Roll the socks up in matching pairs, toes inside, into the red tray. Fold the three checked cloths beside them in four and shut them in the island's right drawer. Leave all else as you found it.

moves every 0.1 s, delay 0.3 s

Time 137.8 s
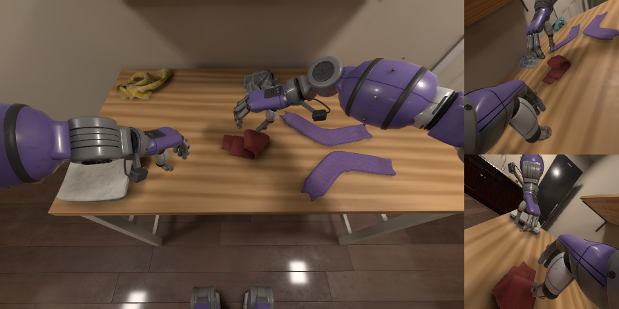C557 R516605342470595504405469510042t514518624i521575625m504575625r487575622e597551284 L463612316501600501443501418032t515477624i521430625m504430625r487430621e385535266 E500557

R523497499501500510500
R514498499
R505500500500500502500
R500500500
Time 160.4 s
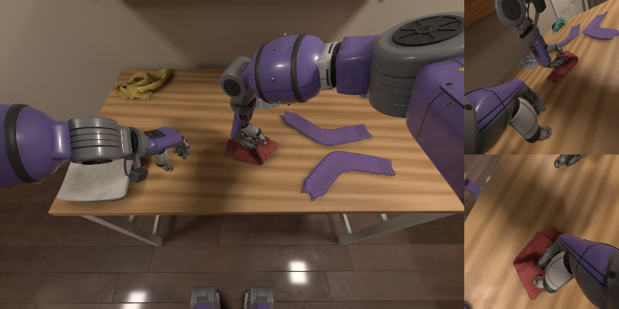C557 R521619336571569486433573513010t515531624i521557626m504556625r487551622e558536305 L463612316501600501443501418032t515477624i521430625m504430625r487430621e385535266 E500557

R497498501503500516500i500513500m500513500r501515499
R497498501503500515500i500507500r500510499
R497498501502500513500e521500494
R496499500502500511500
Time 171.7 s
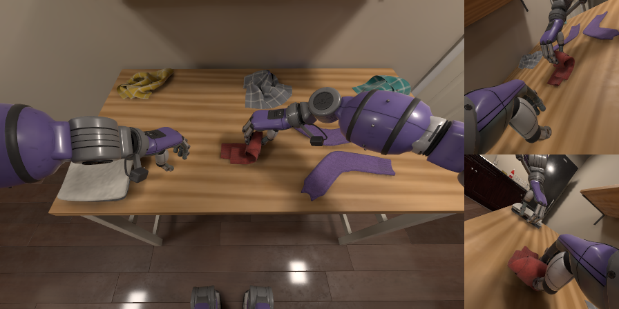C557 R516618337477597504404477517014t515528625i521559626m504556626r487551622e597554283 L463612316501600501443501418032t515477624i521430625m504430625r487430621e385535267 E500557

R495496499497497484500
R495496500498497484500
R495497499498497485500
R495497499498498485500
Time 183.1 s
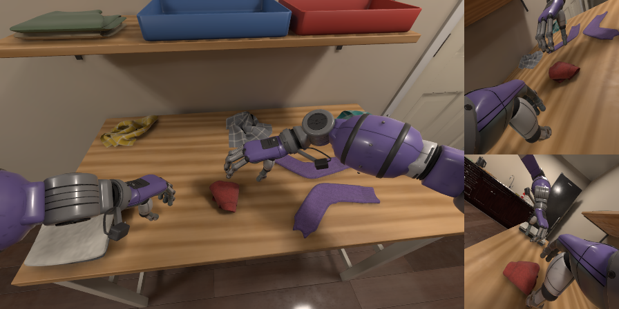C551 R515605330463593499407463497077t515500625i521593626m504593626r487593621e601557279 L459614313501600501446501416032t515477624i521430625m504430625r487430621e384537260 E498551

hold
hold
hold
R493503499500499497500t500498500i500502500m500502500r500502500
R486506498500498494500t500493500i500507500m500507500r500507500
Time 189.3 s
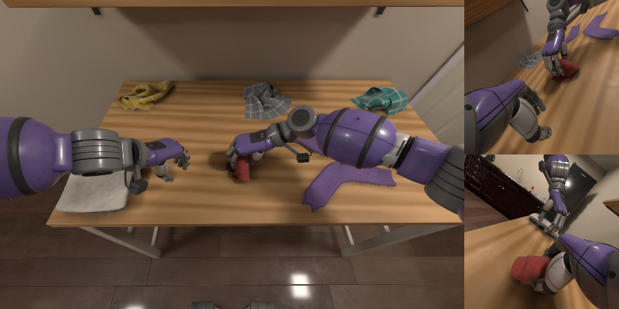C555 R505623328470595499405470496018t516526624i521558626m504559626r487553622e591564282 L463613316501600501443501418032t515477624i521430625m504430625r487430621e385536266 E500554

hold
R501496500
R502492500
R502488500
R502488500m500498500
R502488500
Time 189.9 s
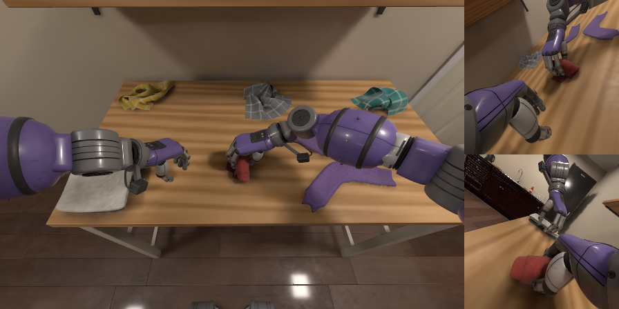C555 R506622328470595499405470496018t516526624i521558626m504559626r487552622e592563282 L463613316501600500443501418032t515477624i521430625m504430625r487430621e385536266 E500554

R502487500r500499499
R505483501500504501500i500497500
R508478502500508502500e516486494
R510477501500510502500t499503500m500498499r500499500
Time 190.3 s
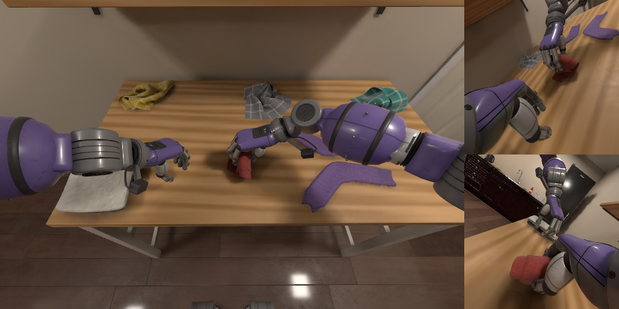C555 R507617328470595499405470496017t516526624i521558626m504558626r487552622e594560282 L463613316501600501443501418032t515477624i521430625m504430625r487430621e385536266 E500554

R511476501500510502500t499504500
R510476501500510502500r501498500
R509478501500510502500i499497499m501498499
R506486501500506502500t500505499m501497499
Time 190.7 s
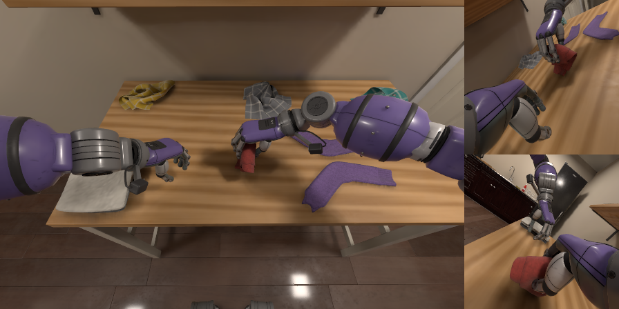C555 R510608329468595503405468506017t515525625i522557626m504557626r487551621e601555279 L463613316501600501443501418032t515477624i521430625m504430625r487430621e385536266 E500554

hold
Ri500497499
hold
hold
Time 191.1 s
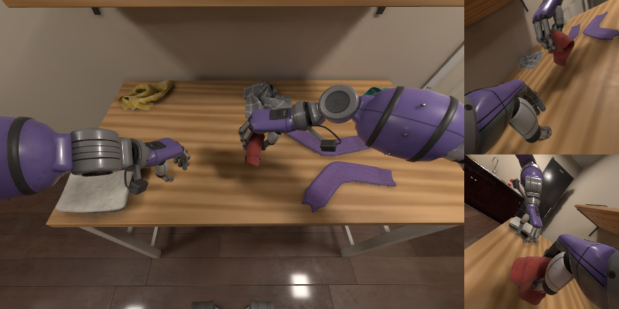C555 R513601329466594506408466517015t515526625i521557626m504556626r488550622e605552276 L463613316501600501443501418032t515477624i521430625m504430625r487430621e385536266 E500554

hold
hold
hold
hold
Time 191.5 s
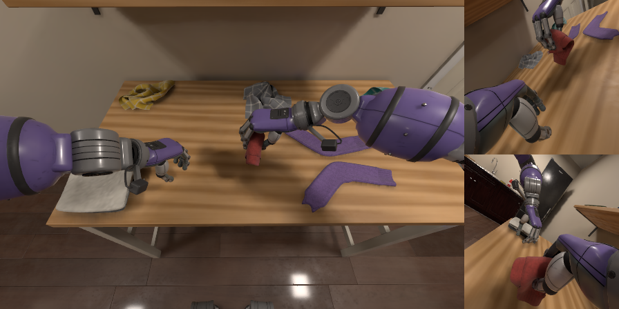C555 R513601329466594506408465516015t515526625i521556626m504556626r488550622e605552276 L463613316501600501443501418032t515477624i521430625m504430625r487430621e385536266 E500554

hold
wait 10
R505489500500507499500 L497494500
R511478500500514499500 L493489501499499501500
R513473500499517499500 L491486501499498501500
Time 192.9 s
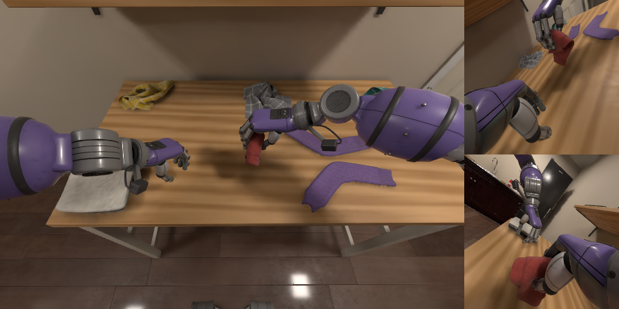C555 R513601329466594506408465516015t515526625i521556626m504556626r488550622e605552276 L463613316501600501443501418032t515477624i521430625m504430625r487430621e385536266 E500554

R513474500499517499500e515473489 L492486501500497500500
R512473500500517499500 L492486501
R512472500500516500500 L492485501500498500500
R512473500499517500500 L491485501500497500500
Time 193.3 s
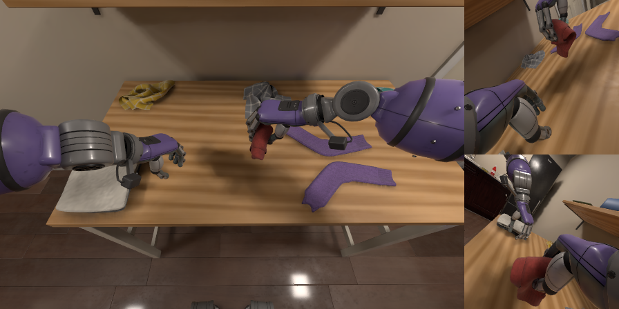C555 R518591330470595513413467537015t515526625i521556626m504556626r488550622e611542272 L460608316500600500445500417032t515477624i521430625m504430625r487430621e383534263 E500554

R513473500499517499500 L492485501500497500500
R513473500499517499500 L492486502500498500500
R513472501499517499500 L491487502500498500500
R513469502499517500500 L491488501500498500500
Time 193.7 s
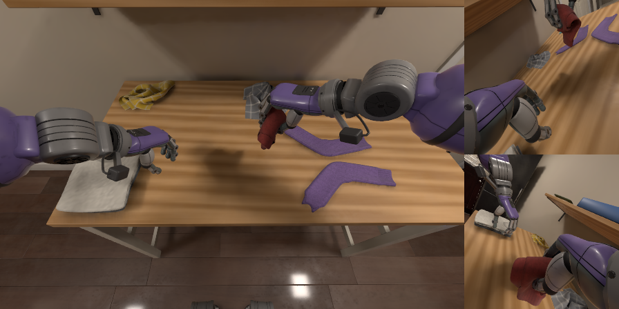C555 R523580330475595519424468556015t515526625i521556626m504556626r488550622e616536266 L456602317500600500448500415032t515477624i521430625m504430625r487430621e381531259 E500554

R513466502499517500500 L491489500500498500500
R512465501499516499500 L491489500500498500500
R513464501499516499500e502484499 L490490500500498500500
R513464502499516499500 L490491500500498500500
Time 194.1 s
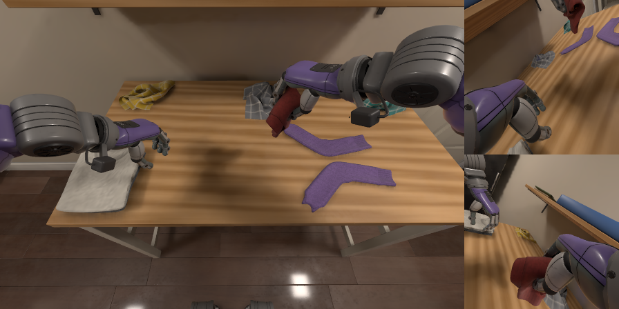C555 R529567331480595523439469573015t514526625i521556626m504556626r488550622e618533263 L453597317500600500450501413032t515477624i521430625m504430625r487430621e380530255 E500554

R513464502498516499500 L490490500500498500500
R512464501498515499500 L490490500499498500500
R513465502499516499500 L489490500499498500500
R513465502499516499500 L490490500500498500500
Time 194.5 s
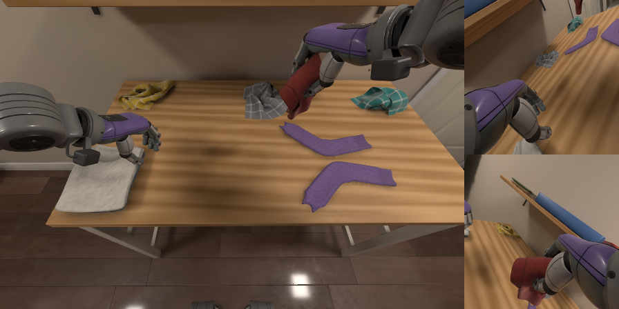C555 R535552331487596526458471586015t514526625i521556626m504556625r488550622e618526264 L449592317500600501453501412032t515477624i521430625m504430625r487430621e378528251 E500554

R513464502499516499500 L490490500500498500500
R512464502499516499500e492479509 L490490500500498500500e500499495
R512465502499515499500 L490491501500498500500e498496492
R508464502499511500500 L492493500
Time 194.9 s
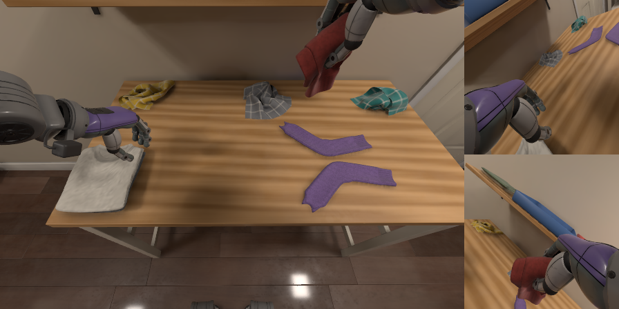C555 R541537332494596526479473594014t514527625i521556626m504556625r488550622e615520267 L444588317500600500455500411032t515477624i521430625m504430625r487430621e377528246 E500554

R504463502500507500500 L495494500
R502465502500505499500 L496497500
R502463502500504499500 L496496501
R501464502500504500500 L496496500
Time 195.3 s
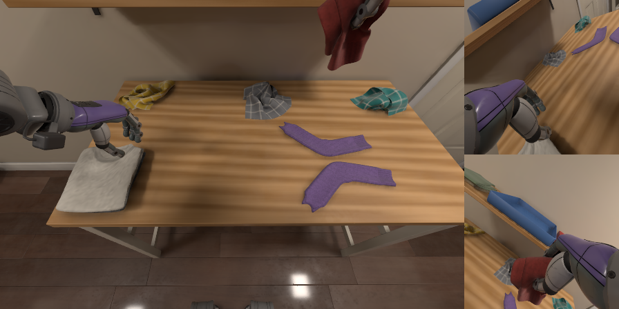C555 R544522333498597526494474596014t514527625i521556626m504556625r488550622e612511270 L441585317501600500457500410032t515477624i521430625m504430625r487430621e376527244 E500554

R502467502500504500500 L496496500
R501479501
hold
hold
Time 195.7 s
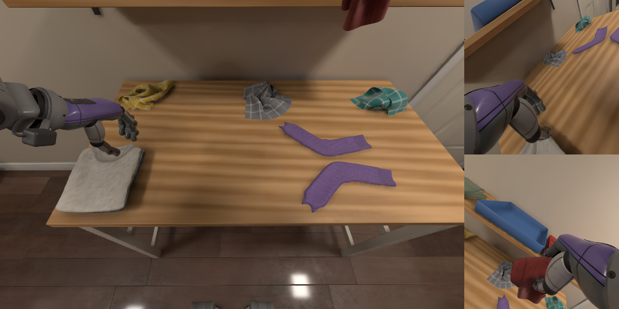C555 R545507334500597526500474597014t514527625i521556626m504556625r488550622e607504273 L439583317500600500457500410032t515477624i521430625m504430625r487430621e376527242 E500554

hold
hold
hold
hold
B500499500
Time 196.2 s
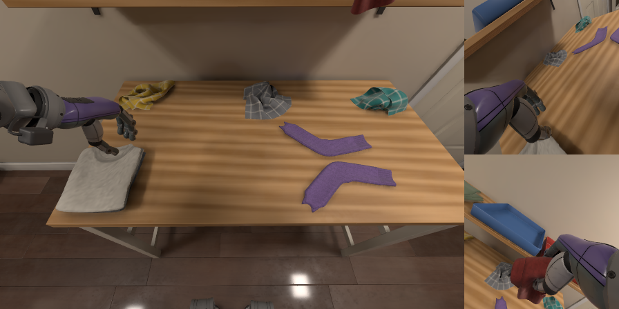C555 R545505334500597526501474597014t514527625i521556626m504556625r488550622e606503274 L439583317500600500457500410032t515477624i521430625m504430625r487430621e376527242 E500554

B501495500
B502491500
B503486500
R502500501 B504481500
B504476500
B505473500
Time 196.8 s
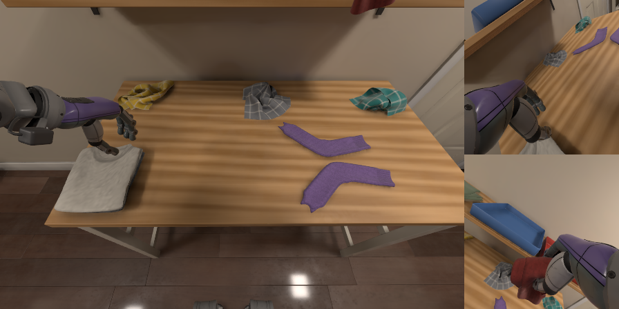C555 R545505334500597526501474597014t514527625i521556626m504556625r488550622e607503274 L439583317501600500457500410032t515477624i521430625m504430625r487430621e377527242 E500554

B506470499
B507468499
B507466500
B507463500
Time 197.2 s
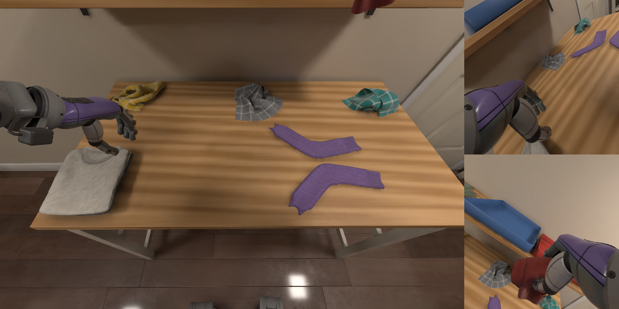C555 R545505334500597526501474597014t514527625i521556626m504556625r488550622e608503274 L439583317501600500457500410032t515477624i521430625m504430625r487430621e378527243 E500554

B507462500
B508460499
B508461499
B508462500
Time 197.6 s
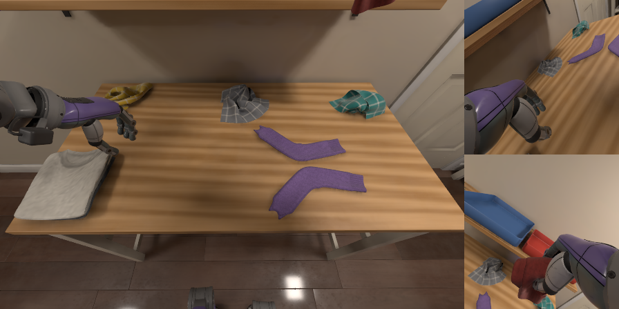C555 R545505334500597526501474597014t514527625i521556626m504556625r488550622e609503274 L439583317501600500457500410032t515477624i521430625m504430625r487430621e378527242 E500554

B508463500
B507464500
B507465499
B506468500
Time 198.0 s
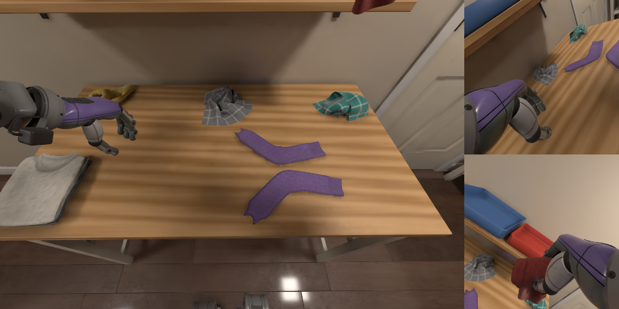C555 R545505334500597526501474597014t514527625i521556626m504556625r488550622e608503274 L439583317500600500457500410032t515477624i521430625m504430625r487430621e377527242 E500554

B506472500
B505475500
B504479499
B503483500
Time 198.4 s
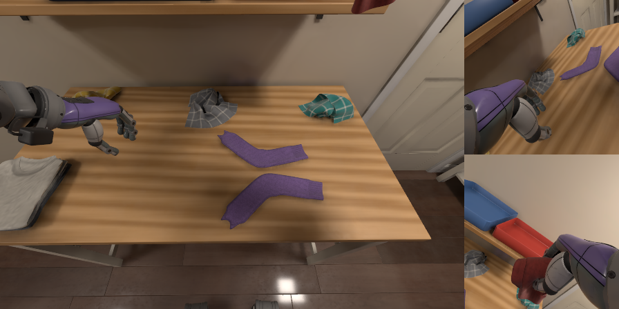C555 R545505334500597526501474597014t514527625i521556626m504556625r488550622e607503274 L439583317500600500457500410032t515477624i521430625m504430625r487430621e377527242 E500554

B503487500
B502492500
B501496500
hold
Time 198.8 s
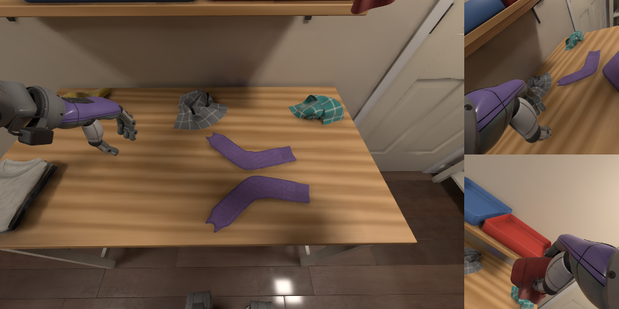C555 R545505334500597526501474597014t514527625i521556626m504556625r488550622e606503274 L439583317500600500457500410032t515477624i521430625m504430625r487430621e376527242 E500554

hold
hold
hold
E500498
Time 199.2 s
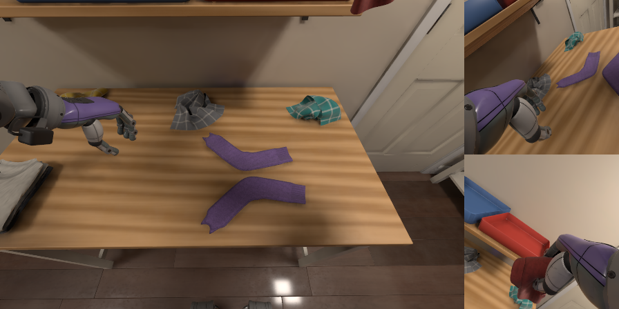C555 R545505334500597526500474597014t514527625i521556626m504556625r488550622e606503274 L439583317500600500457500410032t515477624i521430625m504430625r487430621e376527242 E500554

E496483
E490455
E482420
E475393
E473383
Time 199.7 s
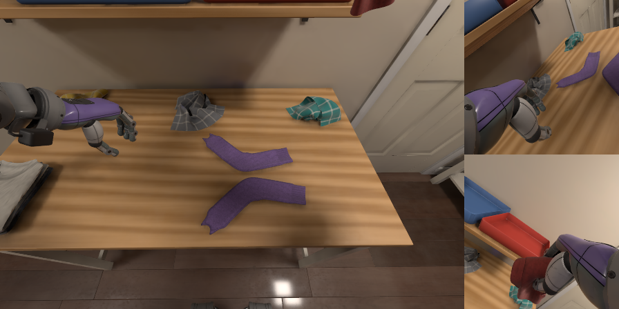C553 R545506334500597526500474597014t514527625i521556626m504556625r488550622e606504274 L439584316500600500457500410032t515477624i521430625m504430625r487430621e376528241 E500553

E476395
E483426
hold
hold
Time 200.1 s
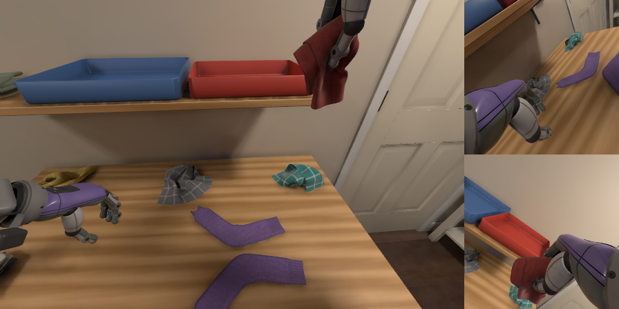C529 R535515334498597526491474596014t514527625i521556626m504556625r488550622e601512280 L431592306500600500466500406032t515477624i521430625m504430625r487430621e375536225 E494528

hold
hold
hold
hold
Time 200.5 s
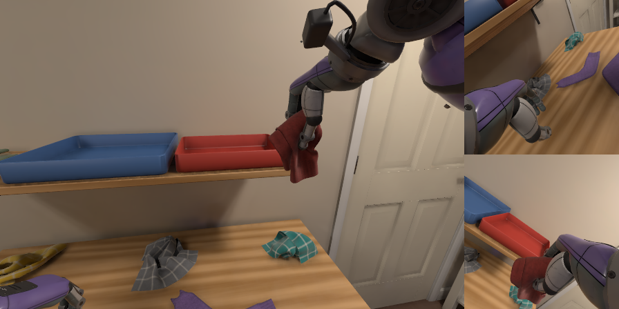C518 R530519335496597526486474596014t514527625i521556626m504556625r488550622e599517284 L427597302500600500471500404032t515477624i521430625m504430625r487430621e375541219 E491517

R499499502
R496496510501500500500
R492492518502500500500
R490490523503500501500
R489490524504500501500
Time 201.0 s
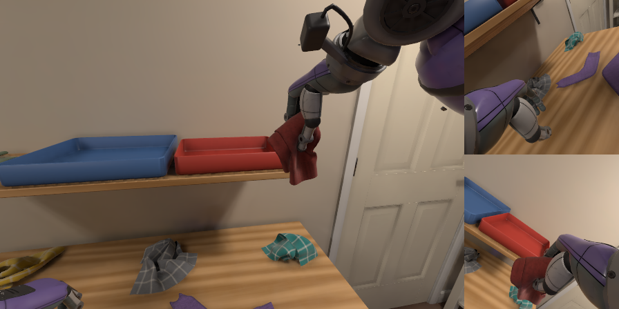C517 R529518336496596526486474595014t514527625i521556626m504556625r488550622e598517285 L427597302500600500471500404032t515477624i521430625m504430625r487430621e375541219 E491517

R490490524
R490490523503500500500
R489490524504500501500
R489490524504500501500
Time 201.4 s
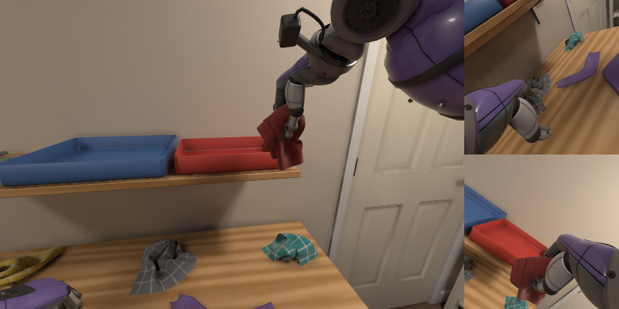C517 R525514346496595530486470594014t514527625i521556626m504556625r488550622e592515289 L427597302500600500471500404032t515477624i521430625m504430625r487430621e375541219 E491517

R492494527503500500500e487496506
R494499529502500500500
R496500532502500501500
R496501532502500501500
